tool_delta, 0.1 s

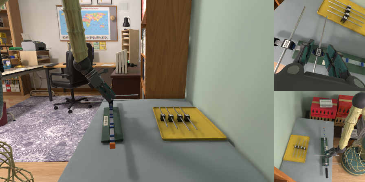R -149 270 927, 59 80 9, 15 0 -99, 44. Camera 383, 0 25 97, 100 0 0

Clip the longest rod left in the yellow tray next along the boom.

R505500495500500500500
